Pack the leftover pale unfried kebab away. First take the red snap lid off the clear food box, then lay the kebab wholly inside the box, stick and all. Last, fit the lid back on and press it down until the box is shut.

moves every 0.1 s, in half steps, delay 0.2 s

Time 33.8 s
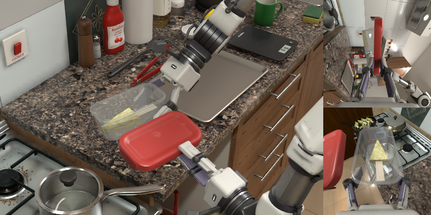C536 R496684493436560451443507582076e580589525 L515677455437481575512402485015e580614420

R511518475503490512500
hold
hold
hold
R500498502498500500500 L502498502
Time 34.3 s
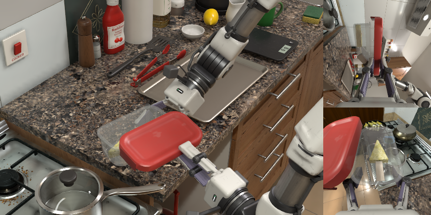C536 R498689486436555447436499577076e578594520 L516677455437481575512402485015e580614420

hold
hold
hold
L485490517506502498500
L466482534512504497500
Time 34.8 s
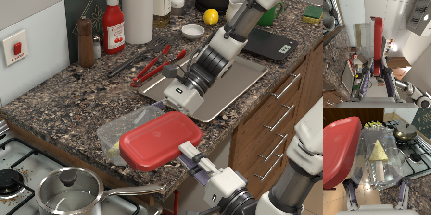C536 R498689486436555446436500577076e578594520 L515677455437481575512402485015e580614420

L454478542516502495500
L454478544516502495500
L462486540
L472496532506500498500
L485508519
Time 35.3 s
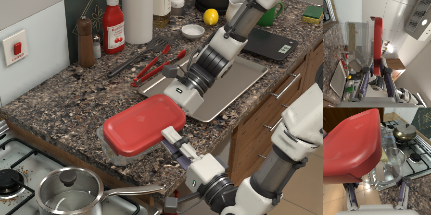C536 R498689486436555446436500577076e578594520 L506673464438475575508404475015e578617429

L495516512
R504498500 L498518506
L500516506
L506508508
L511502509
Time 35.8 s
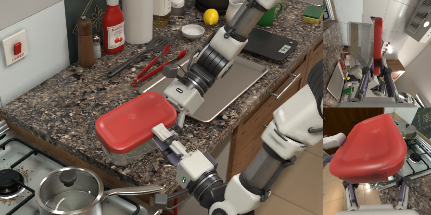C536 R498689486436554446436500577076e578594520 L502676468438474574507404473015e576622434

L510500505498500502500
L506500504496498506500
L504504502494498508500
L502508504493498510500
L500508504493498510500
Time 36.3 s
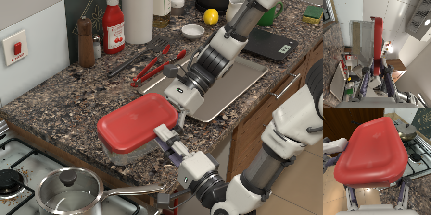C536 R498689486436554446436500577076e578594520 L503678470437474574510404475015e576622435

L500506504492498506500
L498500504494498502500
L496494506494500498500
L496492506492500494500
L498494504487500491500
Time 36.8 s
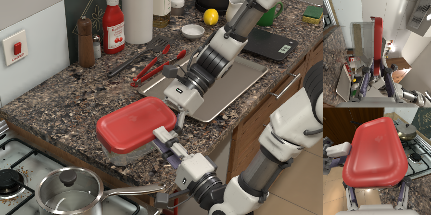C536 R498689486436554446436500577076e578594520 L502680470438475574515403481015e575624435

L500494504487500489500
L500494502485500487500
L500496502485500487500
L500496500487500489500
L502498500492498492500
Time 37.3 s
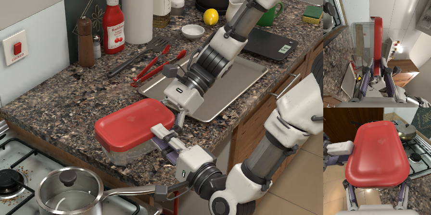C536 R498689486436554446436500577076e578594520 L502679471436490576506401492015e578618436

L504498500494498494500
hold
hold
L502498500
hold
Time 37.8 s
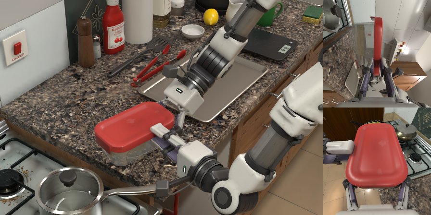C536 R498689486436555446436500577076e578594520 L502678471436498577501400498015e580613437

hold
L502498500500500500518
hold
hold
hold
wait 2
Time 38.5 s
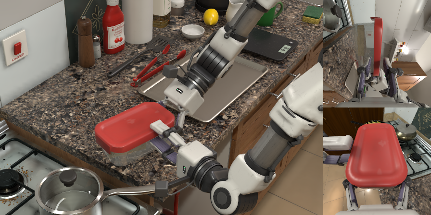C536 R498689486436555446436500577076e578594520 L501679471436498577501400498033e580613436

L512498491
L525498477
R502500508500502496500 L538494460
R499502522497508488500 L545490450
R496508540497516476500 L551484441
R491512557496524468500 L557480435
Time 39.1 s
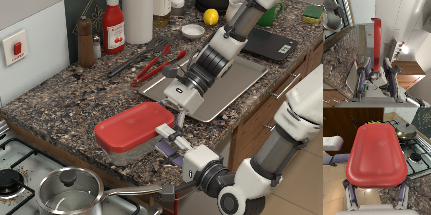C536 R498690487437556447437502577076e577594522 L507678465435498576500400498033e581610430

R490516571498530466500 L555480439
R488518577502534468500 L546484452
R488518581507538472500 L528488470
R486518585513542477500
R485518587515544483500
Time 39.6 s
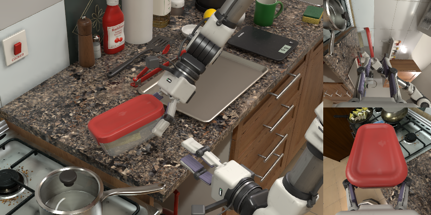C536 R495694501443570458456517588076e575593532 L518674451435498576501400498033e587604416

R485518587517546489500
R487520587520546493500
R486518585520546495500
R488518583520546499500 L504498500
R488518583520546505500
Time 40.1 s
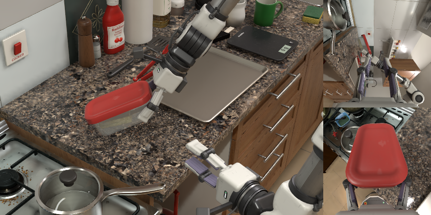C536 R490699525445583492499508600076e571594539 L519674450436498576500400498033e588603413

R486518585520546509500
R486518583521544515500
R486516583521542521500
R488516581519540527500
R488524579516536531500
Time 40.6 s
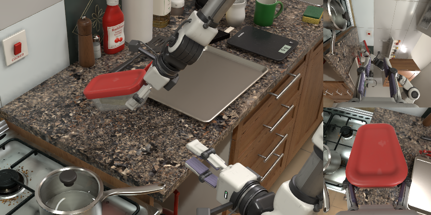C536 R487704545444579525534495594076e567600540 L519674450436498576500400498033e588603413

R488536577514532533500
R489556567510526532500
R494574546507518524500
R499586526505510516500
R503590510
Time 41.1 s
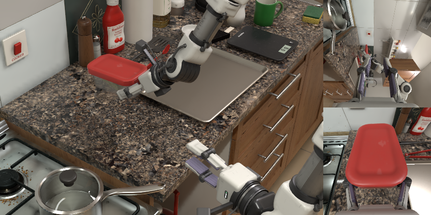C536 R482715566438558552563498577076e556618544 L519674450436498576500400498033e588603413

R504584500
R506570498500498502500
R506550498
R506534498
R504520498500500500500
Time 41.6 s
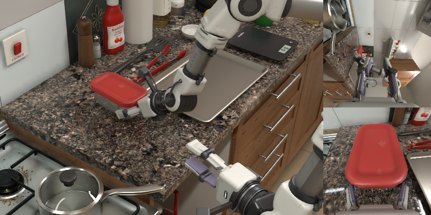C536 R482734568437554555566500575076e552633544 L519674450436498576500400498033e588603413

hold
R502500500500500500520
hold
hold
hold
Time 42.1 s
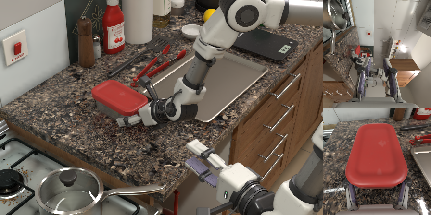C536 R482739568436554555565500576079e551638543 L519674450436498577501400498033e588603413

hold
hold
R517486489
R531474476
R536460470
R533450474
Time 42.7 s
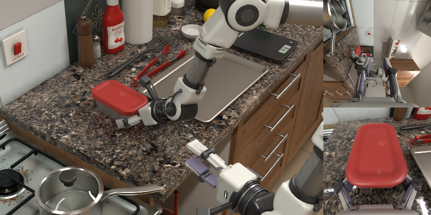C536 R484738567436554555565500576096e552635541 L519674450436498577500400498033e588603413

R519432485
R504418500498500498500
R481428521494500492500
R460446538489502487500
R448468549485500483500
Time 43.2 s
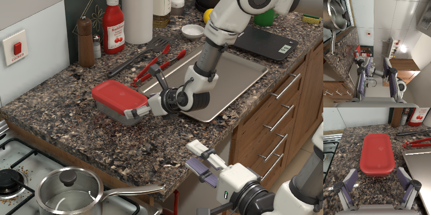C536 R488724562436555554565500576096e556622539 L519674450436498577501400498033e588603413

R446476549485500483460
R458484540487500487460
R471488526491500490460
R489492511496500494460
R500496502500500498460
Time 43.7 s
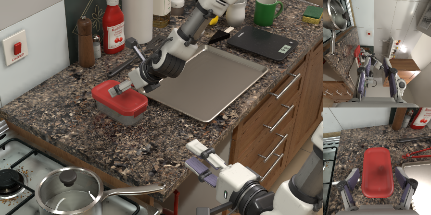C536 R476716573445569548566500576080e556617553 L519674450436498576500400498033e588603413

R504496500500500502460
R504498500
hold
hold
hold
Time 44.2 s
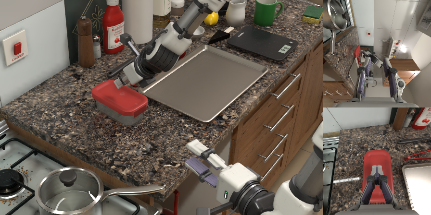C536 R474715574446571546566501576000e556617556 L519674450436498577501400498033e588603413

hold
hold
R506498500
hold
R504498500
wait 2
R502518500
R500536502
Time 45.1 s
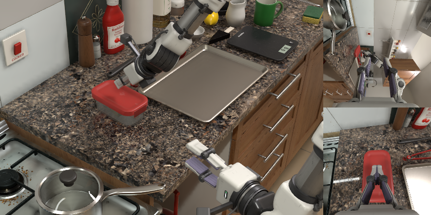C536 R475715575446571546566501575000e556617555 L519674450436498577501400498033e588603413

R500540502
R500530500
R502522500
R504518500
R504524500
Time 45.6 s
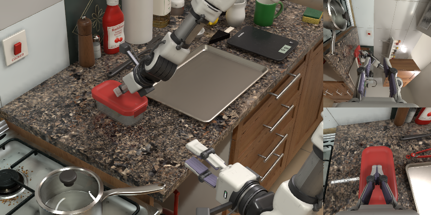C536 R474723575446570546566501575000e554623555 L519674450436498576500400498033e588603413

R504530500
R504530502
R504528502 L496502502
R504514502498500494500
R504500502
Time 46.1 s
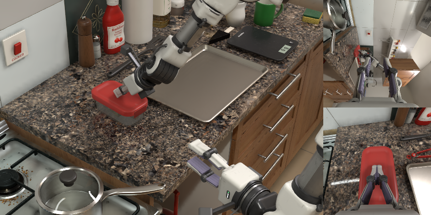C536 R474723575445569547566501575000e553625554 L520674450436498577501400498033e587603413

R506482502
R508464500
R510454499
R510458497
R508476500
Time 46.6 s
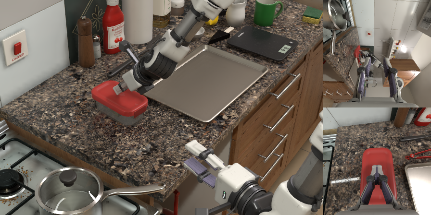C536 R474719575446571546566500576000e555621555 L519674450436498576500400498033e588603413

hold
hold
hold
hold
R517480509500500500540
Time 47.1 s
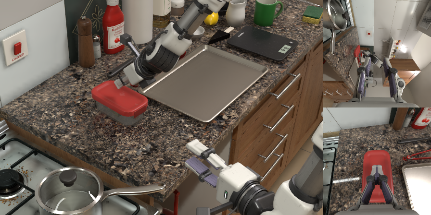C536 R474715575447571546566500575000e556617555 L519674450436498577500400498033e588603413

R531460522500500500540
R544442534500500500540
R548438540500500500540 L504498500
R542446536500500500539
R531460526
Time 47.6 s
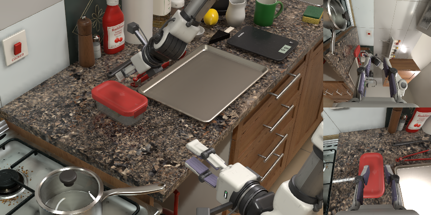C536 R480707579446571546566500576044e560610560 L519674450436498577501400498033e588603413

R519478513
hold
hold
hold
hold
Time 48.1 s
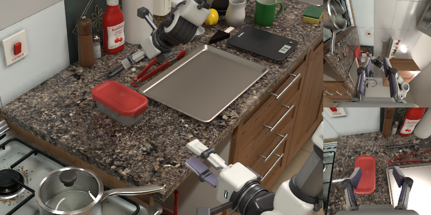C536 R486700584446571546565500576080e566601568 L519674450436498577500400498033e588603413

hold
hold
hold
R502498500
hold
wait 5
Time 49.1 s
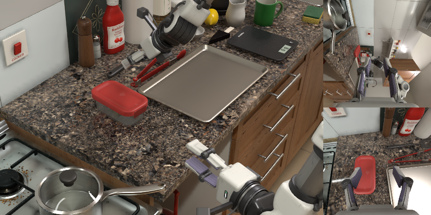C536 R486700584446571546565500576080e566601568 L519674450436498577501400498033e588603413

hold
hold
hold
hold
hold
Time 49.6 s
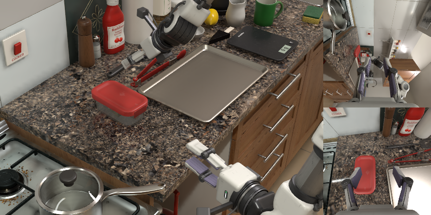C536 R486700584446571546566500576080e566601568 L519674450436498577501400498033e588603413

done
